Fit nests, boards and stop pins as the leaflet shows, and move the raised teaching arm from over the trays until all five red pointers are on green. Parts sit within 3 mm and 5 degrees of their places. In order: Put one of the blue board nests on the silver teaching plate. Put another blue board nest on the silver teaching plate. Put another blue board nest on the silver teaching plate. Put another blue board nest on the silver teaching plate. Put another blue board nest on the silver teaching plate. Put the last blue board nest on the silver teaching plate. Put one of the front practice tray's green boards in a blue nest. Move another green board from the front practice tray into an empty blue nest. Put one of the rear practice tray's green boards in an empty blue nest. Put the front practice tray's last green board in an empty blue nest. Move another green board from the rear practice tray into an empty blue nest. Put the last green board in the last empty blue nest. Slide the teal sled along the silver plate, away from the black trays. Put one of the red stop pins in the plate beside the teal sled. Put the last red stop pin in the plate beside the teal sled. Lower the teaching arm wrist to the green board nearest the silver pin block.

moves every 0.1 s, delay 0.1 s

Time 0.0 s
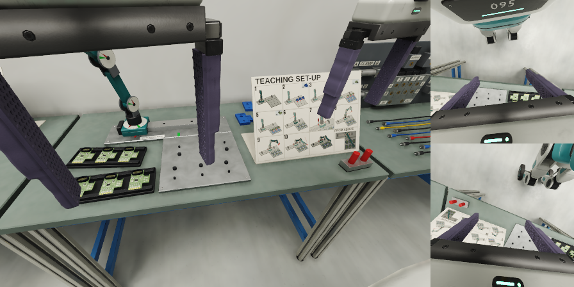C538 R568549332500600500408500460128e616504278 L482543282500600500408500460128e418489245 E476538

hold
R500497500 L500497500
R500490500e500491500 L500490500e500491500
R500482500e500482500 L500482500e500482500
R500478500e500478500 L500479500e500478500
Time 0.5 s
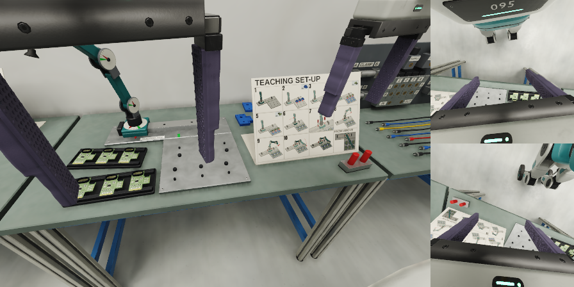C538 R568548332500600500408500460128e615505278 L482542282500600500408500460128e418490244 E476538

R500480500e500479500 L500480500e500479500
R500485500e501483500 L500485500e499482500
R500493500 L500493500
hold
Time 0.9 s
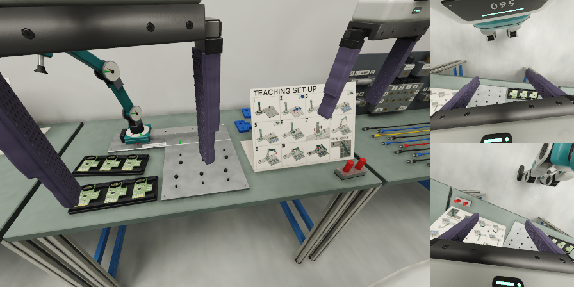C538 R568549332500600500408500460128e616504278 L482543283500600500408500460128e418489244 E476538

L500500500
hold
hold
hold
B501500495
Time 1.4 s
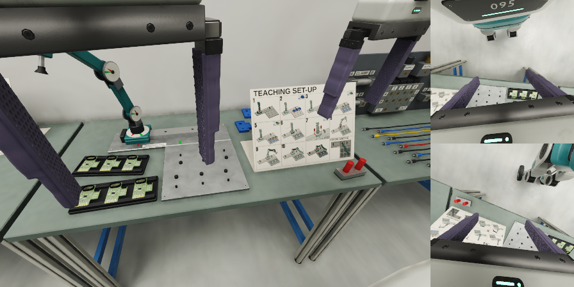C538 R568549332500600500408500460128e616504278 L482543282500600500408500460128e418489245 E476538

B503500485
B506500474
R501500500 B509500463
L501500501 B511499453
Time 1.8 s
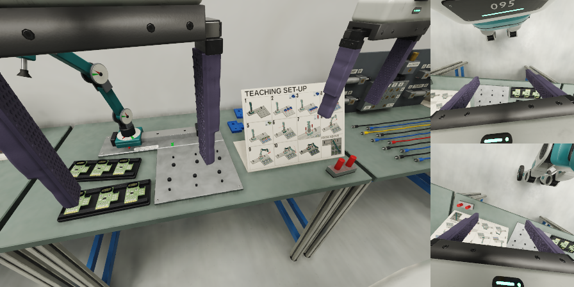C538 R568549332500600500408500460128e615504279 L482543282500600500408500460128e418489243 E476538

R501500500 B512499444
B514499437
B515499431
R500500500 B516499427
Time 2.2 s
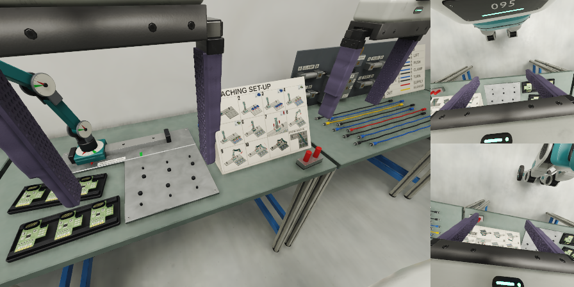C538 R569549332500600500408500460128e614504280 L482543283500600500408500460128e418489242 E476538

B517499424
B518499422
B517499423
B516499425
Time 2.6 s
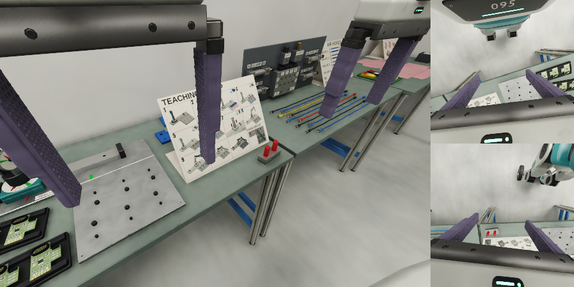C538 R569549332500600500408500460128e614504280 L482543283500600500408500460128e418489241 E476538

B516499429
B515499435
B513499442
B511499450
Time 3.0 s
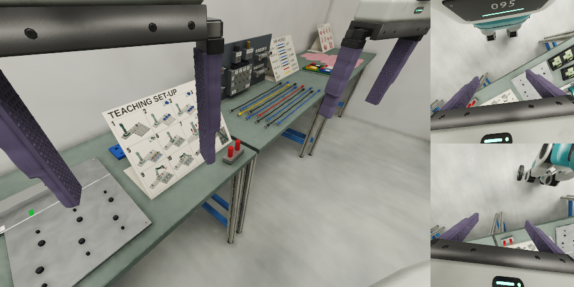C538 R569549332500600500408500460128e615504279 L482543283500600500408500460128e418489242 E476538

B509500459
B507500469
R499500500 B504500481
R499500500 B502500493
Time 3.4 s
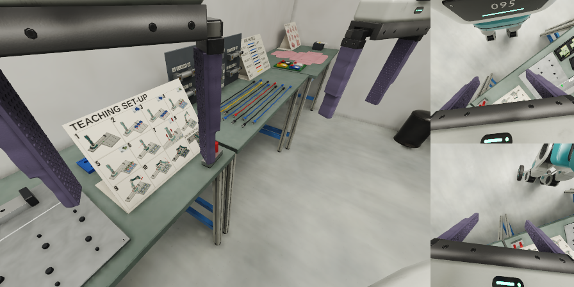C538 R569549332500600500408500460128e616504278 L482543283500600500408500460128e418489244 E476538

R499500500 L499500499 B506500505
B518500519
R498500502 B532501533
R497501504 B544502544
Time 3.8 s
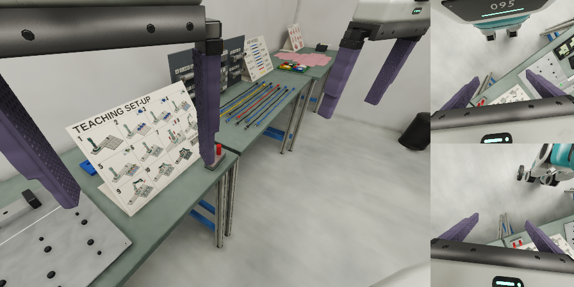C538 R568549332500600500408500460128e617504276 L482543283500600501408500460128e419489245 E476538

R497501503 B553502553
B559503560
L499500500 B561504563
B560504562
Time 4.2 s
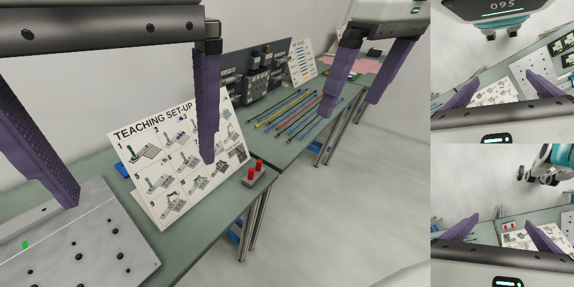C538 R568549332500600500408500460128e618503272 L482543282500600500408500460128e420489243 E476538

B556503558
R500499499 B548502550
B538501539
B526501527
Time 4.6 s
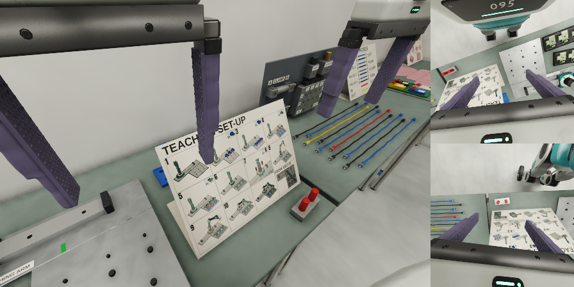C538 R568549332500600499408500460128e615503278 L482543282500600500408500460128e418489244 E476538

R502499497 B512501514
L502499498 B502500509
B499500517
B499500533
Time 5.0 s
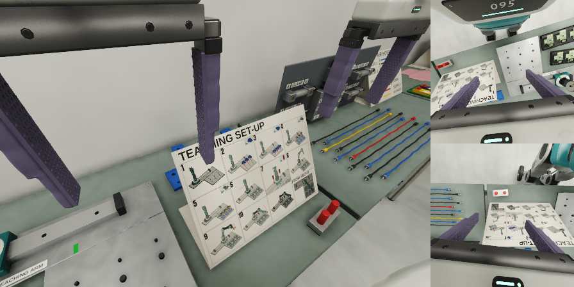C538 R568549332500600500408500460128e616503278 L482543282500600500408500460128e418489245 E476538

R498501502 B500500549
L497500501 B501500560
R499500500 B501500566
B500500568
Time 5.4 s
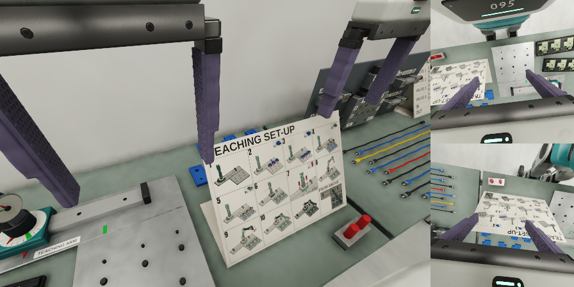C538 R568549332500600500408500460128e617504275 L482543282500600500408500460128e419489247 E476538

B500500565
B500500558
B500499547
B500499534
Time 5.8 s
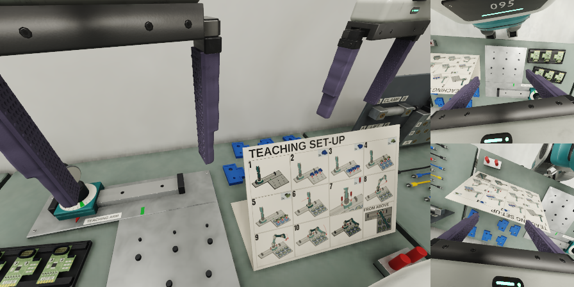C538 R568549332500600500408500460128e617503276 L482543282500600500408500460128e419489246 E476538

B500500517
R501500500 L501500500
R502500499
L501500500
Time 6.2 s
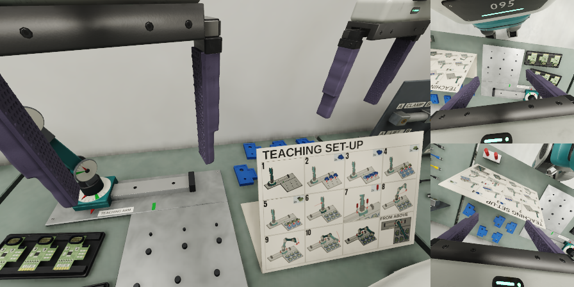C538 R568549332500600500408500460128e615503278 L482543282500600500408500460128e418489244 E476538

R500500500
hold
hold
hold
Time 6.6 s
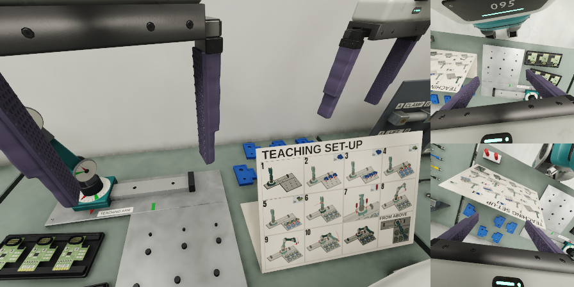C538 R568549332500600500408500460128e616504278 L482543283500600500408500460128e418489245 E476538

hold
E506503
E519509
E529514
E525512
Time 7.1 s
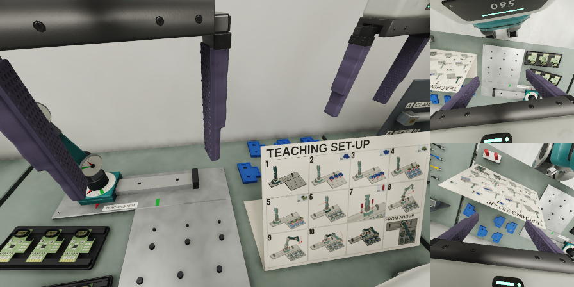C539 R573548329500600500407500464128e618503273 L484542283500600500407500464128e419488248 E478539

hold
hold
hold
hold
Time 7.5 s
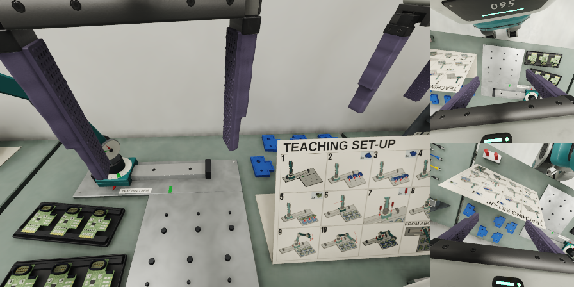C541 R580548324500600500404500471128e621502265 L488541284500600500404500470128e421488254 E482541

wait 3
R499500500
R497501499500501502500
R493503499500502504500
R489504498499503506500e502502498
R485505497498504508500e502501497
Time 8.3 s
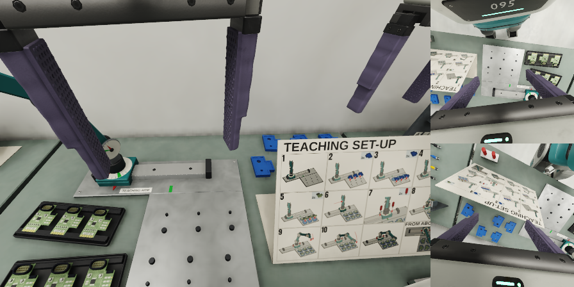C541 R578548324497600500404497472128e621503265 L488541284500600500404500470128e421488254 E482541

R481505497498505511500e503503497
R476505496498506513500e505505496
R472504495497508516500e505506496
R468502494495509518500e506508496
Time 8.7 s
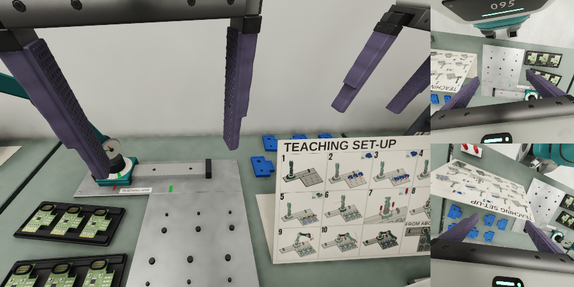C541 R570550322481598498404481480128e622504263 L489541284500600500404500470128e421488254 E482541

R464498494493511520500e506509496
R461494495492513522500e507510496
R459490495490515524500e508511495
R458484496487516526500e508512495
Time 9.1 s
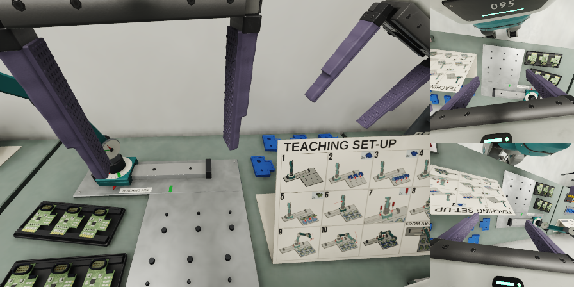C541 R554550320453588495412453498128e625508262 L488541284500600500404500470128e421487254 E482541

R458478498484518528500e508515496
R459472501481519529500e508515496
R463466505477520530500e507515497
R469462511473521531500e507516497
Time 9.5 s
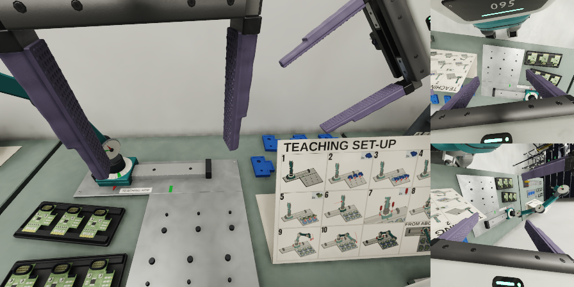C541 R536541319420560495442426534128e628513260 L488541284500600500404500470128e421488254 E482541

R475459517469521532500e507519499
R483459523465521532500e507520499
R491464530461520532500e507521499
R499471537457520532500
